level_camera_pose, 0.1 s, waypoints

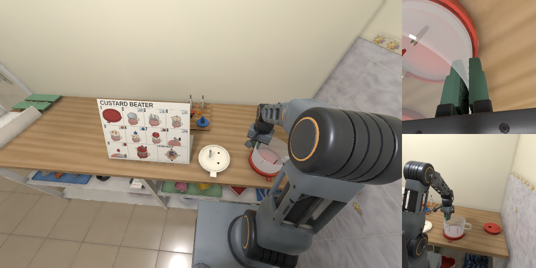R 265 528 384, 6 100 -5, -82 8 56, 5. Base. Camera 627, 0 76 65, 100 0 0
R566632346506600495418508556005 B500500500

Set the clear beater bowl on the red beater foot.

R566635346506600495418508557000
